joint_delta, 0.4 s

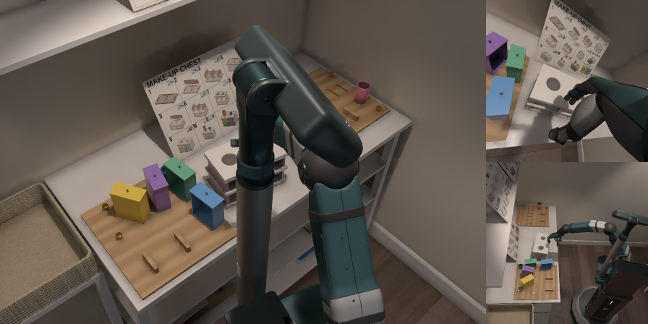R joints -78 35 89 28 7, 175 613 1003, -11 -13 -99, 31 94 -15, 67, tips 15 6 124, 21 88 126, 5 88 125. Torso joints 653. Base. Camera -269 -198 1980, 31 61 -73, 89 -45 0

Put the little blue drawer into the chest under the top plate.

R468517458558165500t500500500i500500500m500500500 B500500500
